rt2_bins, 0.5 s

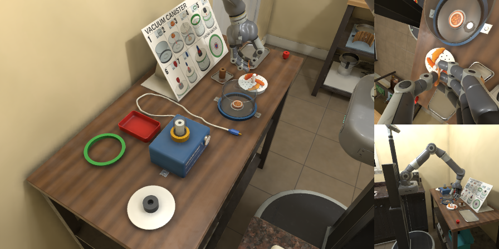R 527 -191 115, -35 -10 -93, 90 25 -36, 0, tips 0 -8 174, 30 12 178, 0 15 178, -30 12 178. Base. Camera 246 751 776, 35 -59 -73, -86 -51 0

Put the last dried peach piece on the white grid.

0 127 136 123 128 130 131 255 128 128 128 128 128 128 128 128 128 128 128 128 128 128 128
